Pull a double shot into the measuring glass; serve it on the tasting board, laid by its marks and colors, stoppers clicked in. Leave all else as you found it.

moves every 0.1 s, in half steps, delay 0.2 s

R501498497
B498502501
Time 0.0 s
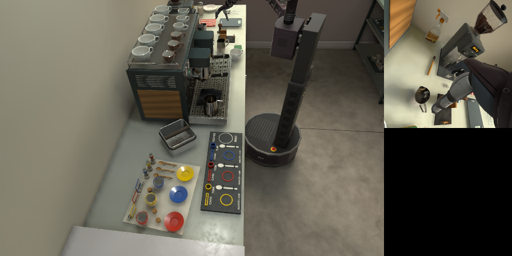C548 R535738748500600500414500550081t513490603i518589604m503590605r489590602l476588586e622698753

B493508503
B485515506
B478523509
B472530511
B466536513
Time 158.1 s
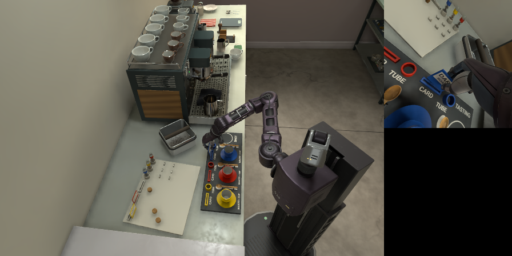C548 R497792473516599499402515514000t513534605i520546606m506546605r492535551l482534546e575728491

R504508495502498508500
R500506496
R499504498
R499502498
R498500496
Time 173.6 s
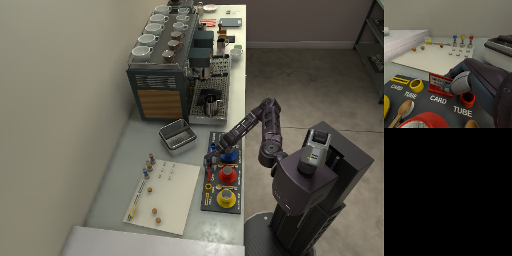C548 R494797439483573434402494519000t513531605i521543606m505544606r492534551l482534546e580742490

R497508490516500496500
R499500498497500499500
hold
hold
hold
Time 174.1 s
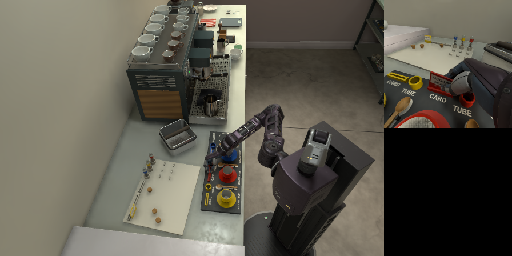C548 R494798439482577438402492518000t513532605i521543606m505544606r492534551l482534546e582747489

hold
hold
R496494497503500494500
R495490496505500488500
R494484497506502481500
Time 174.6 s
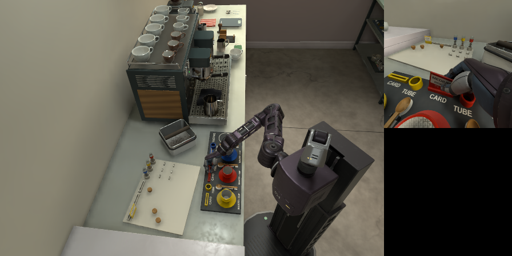C548 R494797439483577439402493518000t513532605i521543606m505544606r492534551l482534546e582746489

R492480498507504478500
R494482497506502481500
R495486496504502486500
R496494497502500492500
R498498496501500497500
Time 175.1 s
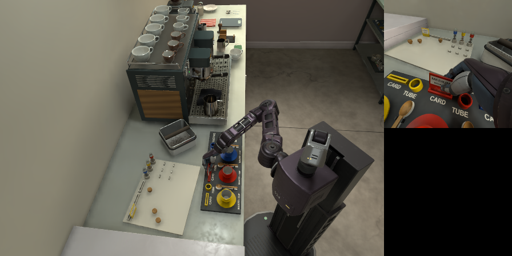C548 R493793439495582443402508520000t513532605i521543606m505544606r492534551l482534546e575740491

hold
hold
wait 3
Rt500506498m500497498
hold
R499498498
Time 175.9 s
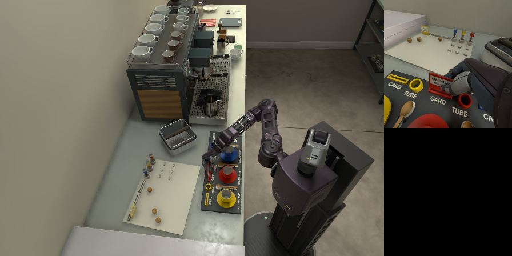C548 R492793439496582443402509520000t513532605i521543606m505544606r492534551l482534546e574740491

hold
R499500498
R499500498
hold
R499500498
R500504500495502498500
R500508500487504498500
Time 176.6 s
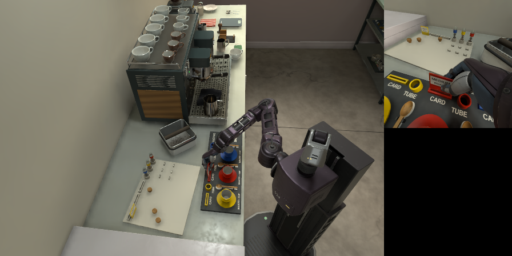C548 R492793439496582443403509520000t513531605i520543606m505544605r492534551l482534546e574739491

R503510501486504499500
R503510501486504499500
R500508500
R499506498
hold
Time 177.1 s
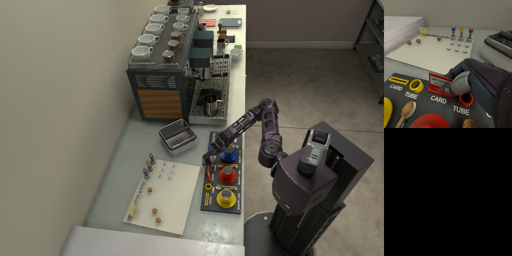C548 R493795439495576435403513522000t513531605i520543606m505544605r492534551l482534546e575739491

hold
R498502496
R495502496
R494500497
R494500497
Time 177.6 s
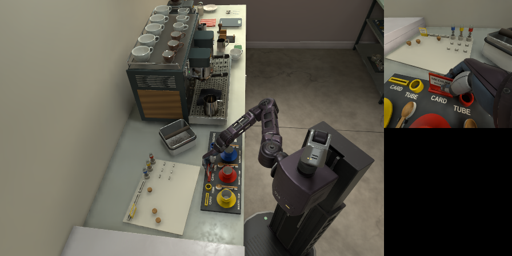C548 R492795439495576435403513522000t513531605i521543606m505544605r492534551l482534546e574739491

hold
hold
R504502498501500506500
R507504501502500512500
R510506502505500518500
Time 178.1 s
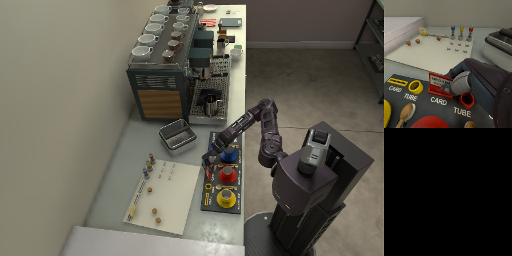C548 R492795439495576435403512522000t513531605i521543606m505544605r492534551l482534546e574740491

R511506499507500521500
R509508495512500518500
R504508491517500511500e523540488
R501508488520500503500e503522496
R497506490517500498500e488508502
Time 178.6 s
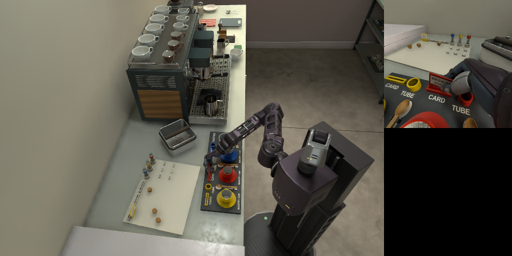C548 R494797440482578440403495522000t513531605i520543606m505544605r492534551l482534546e583749488

R496504493512500496500e483504502
R498502496507500496500e490500503
Re496502500
hold
hold
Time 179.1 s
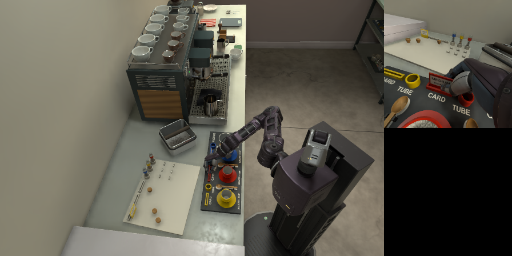C548 R493798439483585449403494522000t513531605i520543606m505544605r492534551l482534546e581750488

Rt500504499i499498499m500499499
Rt500501500i500499500m500499500
Rt500498500i500502500m500502500
Rt500496500i500504500m500504500
Rt500491500i500510499m500510500r500500501l500500501
Rt500483499i501521498m500515500r500500502l500499502
Rt500489499i500516498r500500504
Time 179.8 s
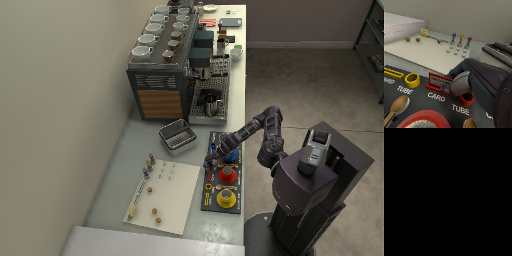C548 R494799439484585449403494522004t513529605i520544606m505547605r492534551l482534546e581751488

Rt500495500r500499502l501499502
Ri499501501r500500502
Rl500500501
Rr500500501l500500501
hold
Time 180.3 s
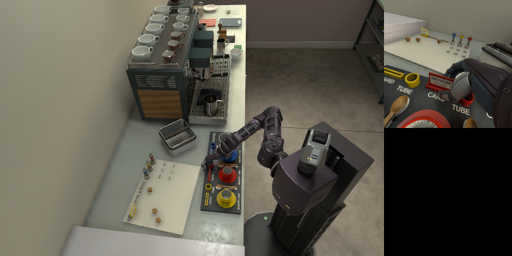C548 R494799439484585449403494522031t513517605i520561605m505560605r492534554l482533549e581751488

R498488496499500498500e490476507
R498464496496500493500e479438516
R498438496495500491500e481420515
R495416496e490420510
R491402496
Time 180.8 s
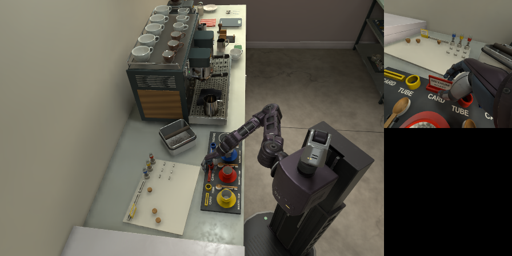C548 R493794439486584448402498522030t513517605i520560606m505560605r492534555l482533550e578740491

R485396492
R476396485
R465402476e458468502
R446422467
R424454459500500500500
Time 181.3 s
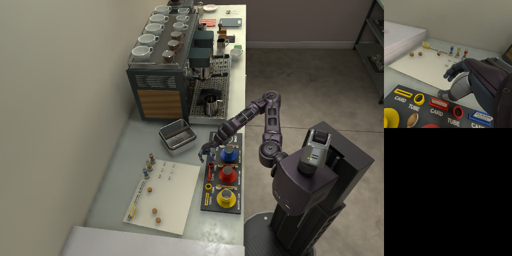C548 R490768437487584447402499522030t513517605i520560606m505560605r492534555l482533550e573724491

R409486453
R403506450501500502500
R404516451503500501500
R406520450
R406522450504502503500
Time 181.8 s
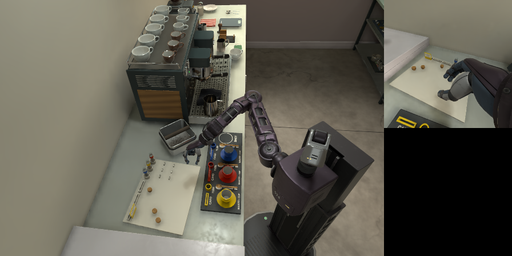C548 R468761426488584448402499521030t513517605i520560606m505560605r492534555l482533550e543726490

R404522451
R404520451504500503500
R404520451
R404522451
R404520451e423526437
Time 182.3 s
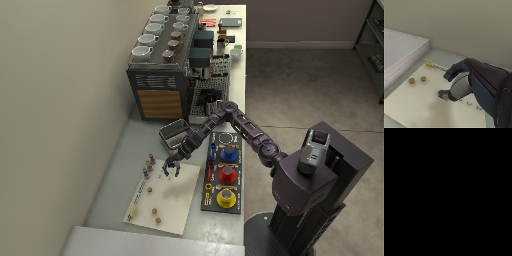C548 R443766413488585449402499521030t513517605i520560606m505560605r492534555l482533550e516735478

R407520452503502501500
R406518455
R405522453502500499500
R405524453
R411534457
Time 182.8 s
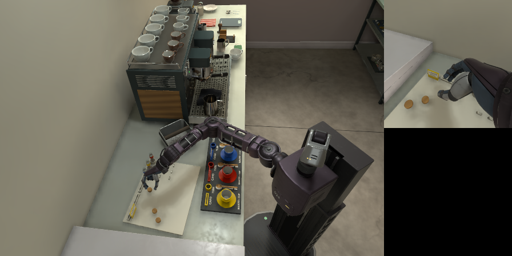C548 R418772400489586450402500521030t513517605i520560606m505561605r492534555l482533550e496742458

R421550463503502501500
R440560473
R467560486
R487544498
R497522504
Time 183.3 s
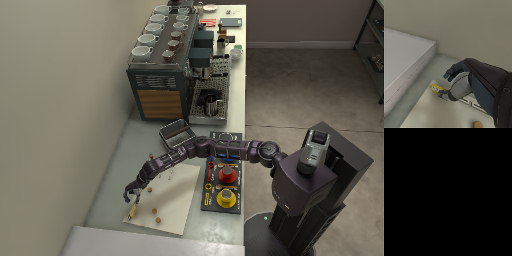C548 R398784390491586450402502521030t513517605i520560606m505561605r492534555l482533550e487748435

hold
hold
hold
hold
hold
hold
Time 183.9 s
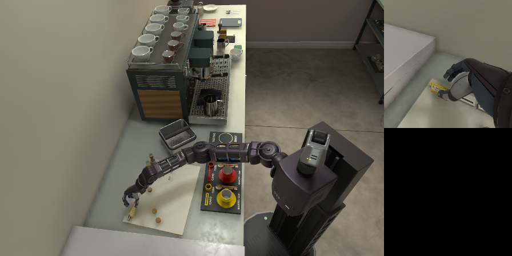C548 R397789390490587451402500521030t513517605i520560606m505561605r492534555l482533550e487749434

R504494500
R505494502
hold
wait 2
R502518499t500507500i500494500m500495500
R500538500501500502500
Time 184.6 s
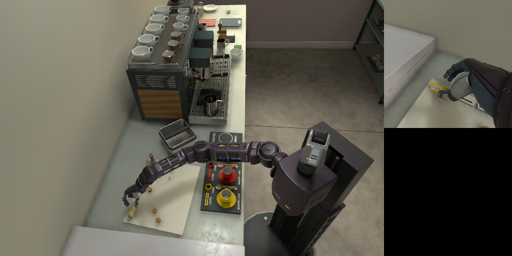C548 R397789390490587451402500521030t513517605i520560606m505561605r492534555l482533550e487749435

R502544499i500494500m500495500
R502536499t500503499i500497499m500499499
R502526499t500507498i500495499m500497499r500500499l500500499
R504516498t500503499i500498499m500499500r499500500l501500500
R504506498t500506498i500497499m500497499r500500499l500500499
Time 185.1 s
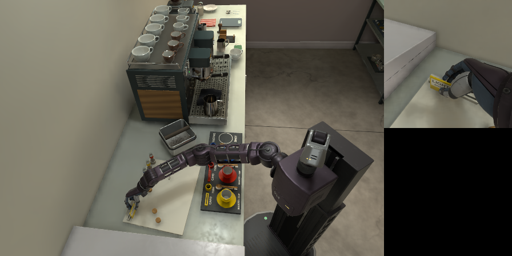C548 R397798390489587451402500521017t513525605i520553605m505555605r492534555l482533550e487753432

Rt500508498i499496499m500496499r500500498l500500498
Rl501500498
Ri500498500r500500498l501501498
Rt499492502i501505501m500502501r500500502l500500502
Rt499489503m500503502r500500502
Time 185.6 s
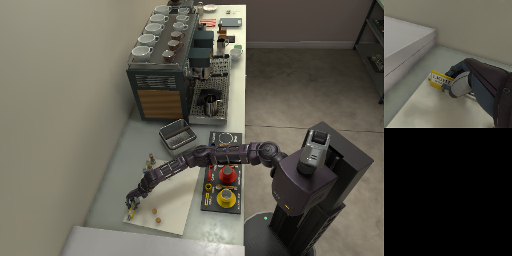C548 R397799390489587451402500521002t513534602i519548604m505551604r492534553l482533548e487754432

Rt500497502i500498501m500498501r500500503
Ri500497501
Rt500506500i500495500m500495500
Rt500505500i500494500m500495500
Rt500505500i500494500m500495500
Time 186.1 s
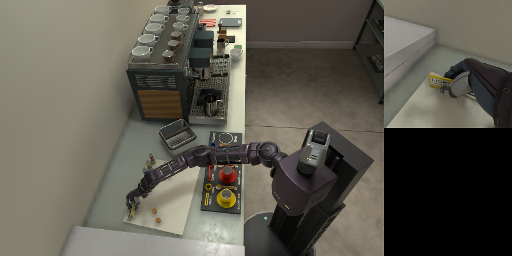C548 R397799390489587451402500521007t513529604i520549606m505549605r492534556l482533550e487754432

Rt500505500i500494500m500495500
Rt500502499i499497499m500499500
Rt501506498m500499499r500500498l500500499
Ri499499499l500500498
Rt501506498r500500497
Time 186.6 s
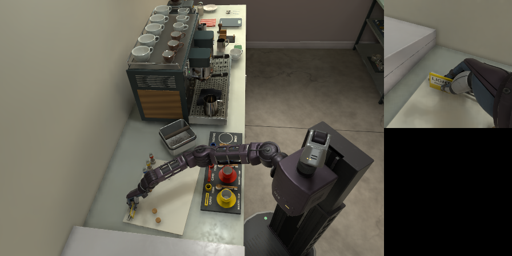C548 R397799390489587451402500521000t512531605i520543606m505545606r492534556l482533550e487754432

Ri500501500m500498499l501501498
hold
Rr500501498
R504496498
R504478500
R509456500e501478522
R532448497497498499500e506470549
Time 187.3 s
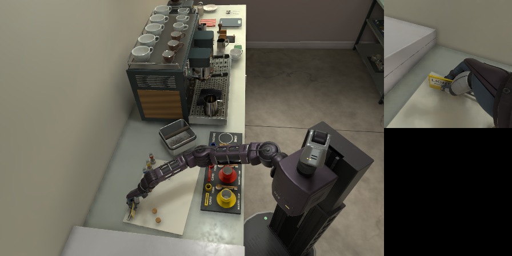C548 R397799390489587451402500521000t512532605i519543606m506546605r492534551l483534547e487753432

R558456494496494497500e519480569
R583474494495492496500e529492580
R596490492494492494500e535494579
R601500489494490494500
R604504488494490494500
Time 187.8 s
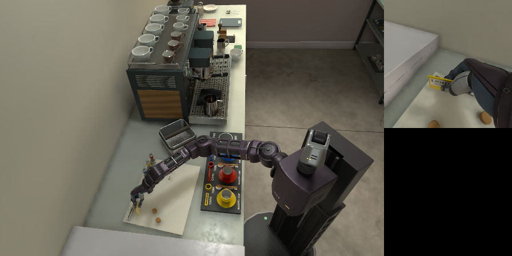C548 R410789389492586449402502518000t512532605i519543606m506546605r492535551l483534547e493749449

R605506489494490492500
R606506491494488492500
R605508489494488494500
R604508490494490494500
R604508490494490492500
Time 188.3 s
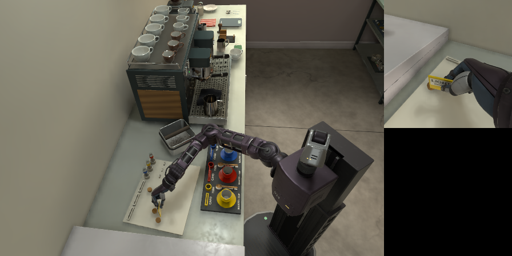C548 R437790387501583444401508509000t512532605i519543606m506546605r492535551l483534547e502747464

R601506489494490494500
R583506490495490496500
R562504492495492496500
R532502497498496496500
R512500498
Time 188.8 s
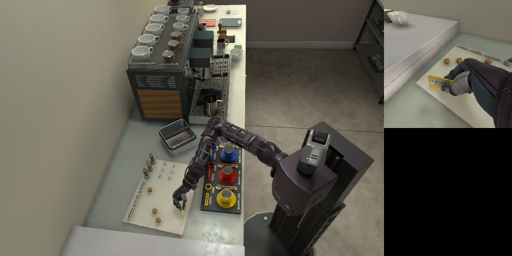C548 R461792385509580441401512500000t512532605i519543606m506546605r492535551l483534547e509745472

hold
R501500497
R501498497
R501488497e500486500
R501472497e501470502
R502458499e500454500
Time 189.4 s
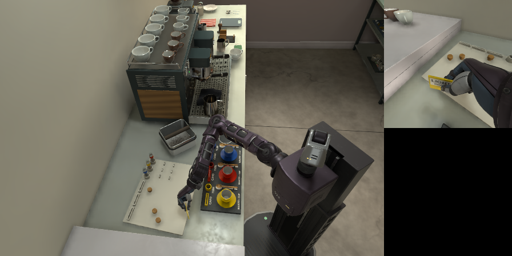C548 R464792385511580441401513499000t512532605i519543606m506546605r492535551l483534547e509744472

R502452499e501450502
R502454499e501450502
R502464499e500462500
R501480497e501480502
hold
